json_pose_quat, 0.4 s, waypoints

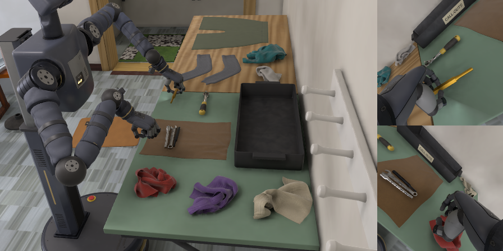R 396 -120 123, 0 0 -100, 98 18 0, 9, tips 17 30 106, 18 64 108, 7 44 74, -10 40 66, -21 39 60. L 406 410 23, 0 0 -100, -100 5 0, 3, tips 18 -34 106, 18 -58 108, 6 -45 62, -10 -43 56, -22 -42 51. Base. Camera 801 -1345 1019, -16 82 -55, 99 15 -6
{"right": {"position": [0.396, -0.120, 0.123], "rotation": [0.001, -0.642, -0.767, 0.000], "gripper": 0.009, "thumb": [0.017, 0.030, 0.106], "index": [0.018, 0.064, 0.108], "middle": [0.007, 0.044, 0.074], "ring": [-0.010, 0.040, 0.066], "little": [-0.021, 0.039, 0.060]}, "left": {"position": [0.406, 0.410, 0.023], "rotation": [0.000, 0.689, -0.725, 0.000], "gripper": 0.003, "thumb": [0.018, -0.034, 0.106], "index": [0.018, -0.058, 0.108], "middle": [0.006, -0.045, 0.062], "ring": [-0.010, -0.043, 0.056], "little": [-0.022, -0.042, 0.051]}, "base": [0.000, 0.000, 0.000]}

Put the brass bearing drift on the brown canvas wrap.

{"right": {"thumb": [0.017, 0.030, 0.107], "index": [0.017, 0.063, 0.108], "middle": [0.007, 0.044, 0.073]}, "left": {"position": [0.418, 0.319, 0.054], "rotation": [0.004, 0.695, -0.719, -0.002], "gripper": 0.000, "thumb": [0.019, -0.040, 0.102], "index": [0.019, -0.049, 0.104], "middle": [0.006, -0.045, 0.063], "ring": [-0.010, -0.044, 0.056]}}
